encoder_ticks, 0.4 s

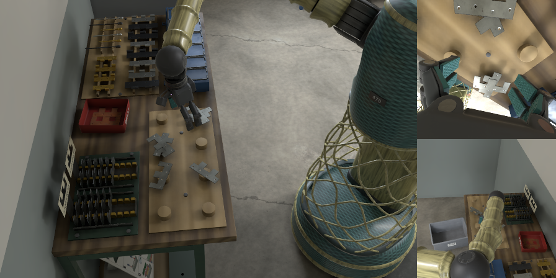R joints 126 57 48 106 -68 -80 -133, 678 -361 75, -15 2 -99, -14 -99 0, 106. Torso joints 559. Camera 1198 470 1038, -40 -54 -74, -80 60 -1
3485,2691,2591,3257,1278,1132,535,106,559

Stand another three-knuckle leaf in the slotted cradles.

3456,2689,2572,3224,1369,1028,443,106,558
